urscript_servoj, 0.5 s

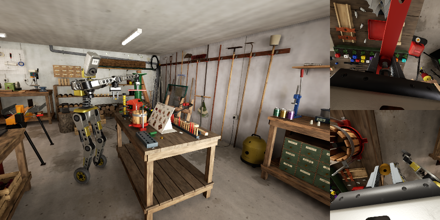R joints 94 34 -80 97 95 -101 108, 451 -128 1099, 0 0 -100, -71 -71 0, 29. L joints 124 70 -113 69 -83 102 29, 431 531 1138, -1 0 -100, -52 85 0, 32. Torso joints 473. Base. Camera 1314 -1629 1346, -20 96 -21, 98 21 3
servoj([1.6450, 0.5933, -1.4030, 1.6886, 1.6578, -1.7708, 1.8923]) # right
rq_move(188) # right
servoj([2.1578, 1.2290, -1.9731, 1.2099, -1.4516, 1.7879, 0.5060]) # left
rq_move(182) # left
set_torso([0.473])
set_base([0.000, 0.000, 0.0000])

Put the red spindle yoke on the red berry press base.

servoj([1.6442, 0.5997, -1.4018, 1.6938, 1.6582, -1.7709, 1.8909]) # right
rq_move(255) # right
servoj([2.1620, 1.2267, -1.9702, 1.2129, -1.4527, 1.7929, 0.5105]) # left
rq_move(206) # left
set_base([0.000, 0.000, -0.2774])
